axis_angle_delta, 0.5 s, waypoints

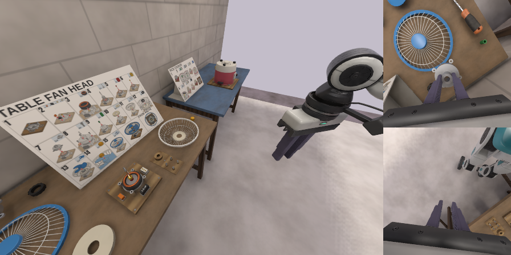R 380 -300 229, 0 0 -100, -17 98 0, 28. L 283 670 106, 1 1 -100, -49 87 1, 31. Base. Camera 153 -3 568, 73 -3 -68, -4 -100 0

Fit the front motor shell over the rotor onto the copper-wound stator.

left position: 5.0 -18.5 5.4; rotation: -0.01 0.02 -1.00 33.4; gripper: 0.0
base: 0.0 0.0 0.0
